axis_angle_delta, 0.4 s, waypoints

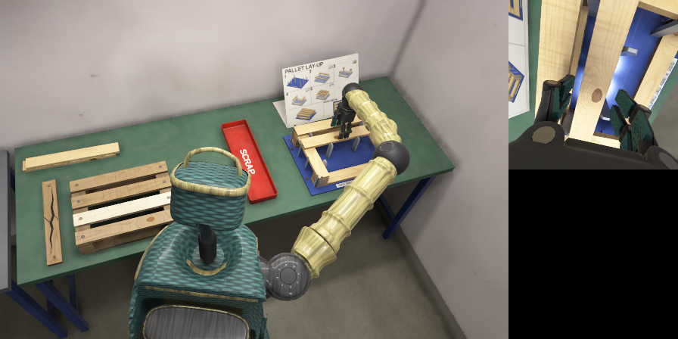R 925 -467 148, -1 -1 -100, -92 -39 1, 71. Base. Camera -394 -93 1568, 59 0 -81, 10 -99 7

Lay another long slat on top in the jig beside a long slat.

position: -1.8 5.0 1.8; rotation: 0.00 -0.01 -1.00 14.3; gripper: 7.0
base: 0.0 0.0 -0.1
